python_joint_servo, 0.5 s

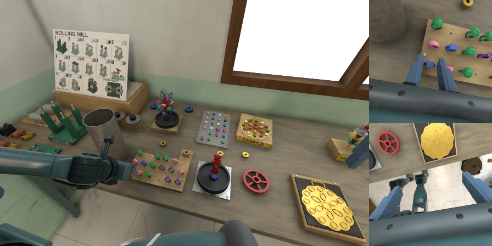R joints -26 123 34 117 -62 80 -138, 377 -299 286, 0 0 -100, 0 -100 0, 110. L joints 81 79 -123 135 -163 55 -93, 370 302 49, 57 1 -82, 2 -100 0, 26. Torso joints 461. Base. Head 16 41. Camera 110 23 547, 72 20 -66, 27 -96 0
right.servo_j([-0.458, 2.144, 0.592, 2.049, -1.090, 1.394, -2.410])
right.gripper.move(0.110)
left.servo_j([1.418, 1.378, -2.146, 2.357, -2.846, 0.957, -1.619])
left.gripper.move(0.026)
torso.move(0.461)
base.move(0.000, 0.000, 0.000)
head.move(0.276, 0.721)

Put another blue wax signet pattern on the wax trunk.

right.servo_j([-0.457, 2.144, 0.593, 2.048, -1.089, 1.395, -2.411])
left.servo_j([1.130, 1.383, -1.869, 2.335, -2.865, 0.960, -1.658])
